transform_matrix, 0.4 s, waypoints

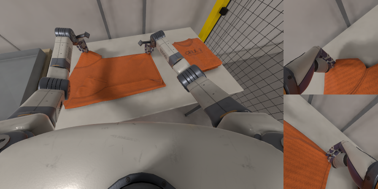R 773 -50 854, 6 2 -100, 97 25 6, 0, tips 17 48 121, 28 55 125, 4 53 124, -12 50 122, -28 52 109. L 755 433 890, 6 2 -100, -97 -25 -7, 0, tips 14 -42 125, 22 -51 126, 2 -50 125, -13 -47 122, -27 -49 109. Base. Head 0 63. Camera 113 0 1393, 45 0 -89, 0 -100 0
right matrix: -0.248 0.967 0.059 0.773 0.969 0.248 0.016 -0.050 0.001 0.061 -0.998 0.854; gripper: 0.000; thumb: 0.017 0.048 0.121; index: 0.028 0.055 0.125; middle: 0.004 0.053 0.124; ring: -0.012 0.050 0.122; little: -0.028 0.052 0.109
left matrix: 0.250 -0.966 0.064 0.755 -0.968 -0.249 0.017 0.433 -0.001 -0.067 -0.998 0.890; gripper: 0.000; thumb: 0.014 -0.042 0.125; index: 0.022 -0.051 0.126; middle: 0.002 -0.050 0.125; ring: -0.013 -0.047 0.122; little: -0.027 -0.049 0.109
base: 0.000 0.000 0.000
head: 0.001 1.101

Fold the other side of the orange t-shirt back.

right matrix: -0.248 0.965 0.084 0.764 0.969 0.248 0.018 -0.052 -0.003 0.086 -0.996 0.866; thumb: 0.020 0.071 0.108; index: 0.020 0.038 0.117; middle: 0.004 0.046 0.120; little: -0.028 0.053 0.109
left matrix: 0.247 -0.965 0.087 0.730 -0.969 -0.246 0.019 0.426 0.003 -0.089 -0.996 0.925; thumb: 0.020 -0.078 0.105; index: 0.019 -0.030 0.116; middle: 0.005 -0.040 0.120; little: -0.027 -0.050 0.109
head: 0.000 1.098
